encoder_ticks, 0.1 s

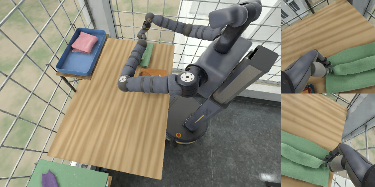R joints 61 13 -47 65 53 -88 16, 625 -66 30, -39 1 -92, 85 39 -35, 0, tips 13 37 125, 22 51 126, 3 52 126, -13 47 121, -28 49 109. L joints 74 35 -83 105 59 -89 114, 528 102 30, -15 -36 -92, -71 -61 36, 0, tips 14 -39 125, 22 -51 126, 3 -52 126, -13 -47 121, -28 -49 109. Torso joints 619. Base. Camera -19 641 934, 32 -32 -89, -73 -68 -2
2741,2193,1516,2785,2646,1049,2225,0,13,37,125,22,51,126,3,52,126,-13,47,121,-28,49,109,2888,2451,1105,3237,2716,1041,3343,0,14,-39,125,22,-51,126,3,-52,126,-13,-47,121,-28,-49,109,619,0,0,2048

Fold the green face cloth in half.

2741,2192,1516,2785,2646,1049,2225,0,18,64,113,20,39,120,4,47,122,-13,51,122,-29,53,110,2889,2451,1105,3237,2716,1041,3343,0,18,-66,112,20,-38,120,4,-47,122,-13,-51,122,-28,-53,110,619,0,0,2048
